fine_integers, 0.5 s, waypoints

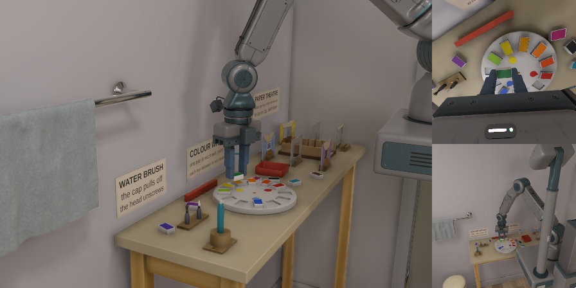R 470 246 69, 1 0 -100, -38 -93 0, 30. Base. Camera 32 1188 402, 45 -86 -25, -88 -47 1
46979,24631,6899,30807,-6057,153,2990,0,0,0

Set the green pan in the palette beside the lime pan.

46788,28422,4882,30293,-8308,178,2690,3,0,0
